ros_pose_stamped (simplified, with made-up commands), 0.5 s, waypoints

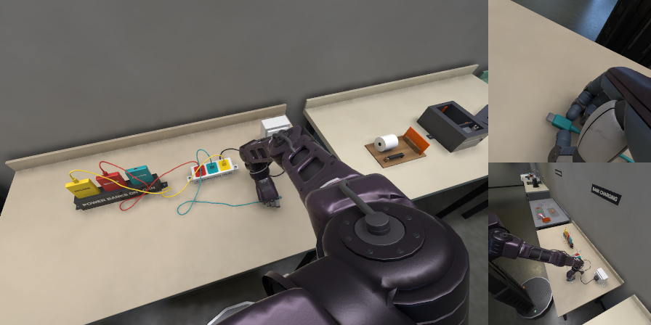R 344 -371 -3, -13 -28 -95, -90 43 0, 7, tips 15 23 90, 15 49 91, 6 36 62, -8 34 55, -18 33 50. Base. Head -38 53. Camera 108 -48 718, 48 -37 -80, -62 -79 0
pose: {position: {x: 0.3443, y: -0.3710, z: -0.0031}, orientation: {x: 0.527, y: -0.835, z: 0.086, w: 0.133}}
gripper: {position: 0.0069}
thumb: {thumb_x: 0.0152, thumb_y: 0.0231, thumb_z: 0.0898}
index: {index_x: 0.0153, index_y: 0.0489, index_z: 0.0911}
middle: {middle_x: 0.0057, middle_y: 0.0361, middle_z: 0.0619}
ring: {ring_x: -0.0081, ring_y: 0.0339, ring_z: 0.0553}
little: {little_x: -0.0183, little_y: 0.0332, little_z: 0.0496}
base: {forward: 0.0000, left: 0.0000, turn_left: 0.000}
head: {pan: -0.665, tilt: 0.921}

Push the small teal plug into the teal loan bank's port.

pose: {position: {x: 0.3444, y: -0.3717, z: -0.0045}, orientation: {x: 0.524, y: -0.837, z: 0.086, w: 0.133}}
gripper: {position: 0.0000}
thumb: {thumb_x: 0.0155, thumb_y: 0.0320, thumb_z: 0.0864}
index: {index_x: 0.0177, index_y: 0.0374, index_z: 0.0859}
middle: {middle_x: 0.0057, middle_y: 0.0361, middle_z: 0.0610}
ring: {ring_x: -0.0082, ring_y: 0.0342, ring_z: 0.0553}
little: {little_x: -0.0182, little_y: 0.0334, little_z: 0.0493}
base: {forward: 0.0000, left: -0.0001, turn_left: 0.000}
head: {pan: -0.666, tilt: 0.921}
